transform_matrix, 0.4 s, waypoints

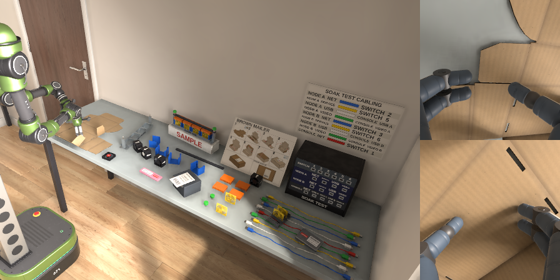R 483 -43 20, 4 -4 -100, -62 -79 1, 73, tips 0 -45 146, 12 44 147, -12 45 147. L 568 165 30, 0 -15 -99, 5 -99 15, 42, tips 0 30 130, 12 -29 131, -12 -29 130. Base. Camera -584 -1607 1143, 74 41 -54, 52 -85 7
right matrix: 0.787 -0.615 0.035 0.483 -0.614 -0.788 -0.041 -0.043 0.053 0.011 -0.999 0.020; gripper: 0.073; thumb: 0.000 -0.045 0.146; index: 0.012 0.044 0.147; middle: -0.012 0.045 0.147
left matrix: 0.999 0.045 0.001 0.568 0.045 -0.987 -0.154 0.165 -0.006 0.154 -0.988 0.030; gripper: 0.042; thumb: 0.000 0.030 0.130; index: 0.012 -0.029 0.131; middle: -0.012 -0.029 0.130
base: 0.000 0.000 0.000

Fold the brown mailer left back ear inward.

right matrix: 0.788 -0.615 0.032 0.479 -0.613 -0.789 -0.047 -0.044 0.054 0.017 -0.998 0.005; gripper: 0.074; thumb: 0.000 -0.047 0.146; index: 0.012 0.045 0.147; middle: -0.012 0.043 0.149
left matrix: 0.999 0.046 0.000 0.575 0.045 -0.987 -0.154 0.161 -0.007 0.154 -0.988 0.002; thumb: 0.000 0.031 0.130
